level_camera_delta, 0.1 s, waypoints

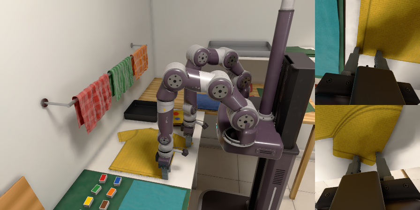R 142 791 1006, 0 100 0, 28 0 96, 38. L 5 791 774, 0 100 0, 27 0 96, 38. Base. Camera 1565, -2 48 88, 100 5 0

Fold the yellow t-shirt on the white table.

R500504500501500499501 L500504500500500501499 B500500500
